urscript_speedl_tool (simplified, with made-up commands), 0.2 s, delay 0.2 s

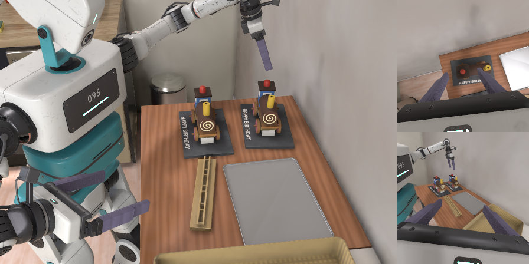R -169 609 610, 63 35 69, 75 -4 -66, 128. L 225 680 1312, 34 94 -1, -1 0 -100, 91. Base. Camera 929, -1 60 80, 100 2 0

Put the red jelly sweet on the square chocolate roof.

right: speedl(in_tool([0.000, 0.000, 0.000, 0.00, 0.00, 0.00]), a=5)
right: rq_move(0)
left: speedl(in_tool([-0.005, 0.000, -0.014, 0.00, 0.00, 0.00]), a=5)
left: rq_move(75)
set_base([0.000, 0.000, 0.00])
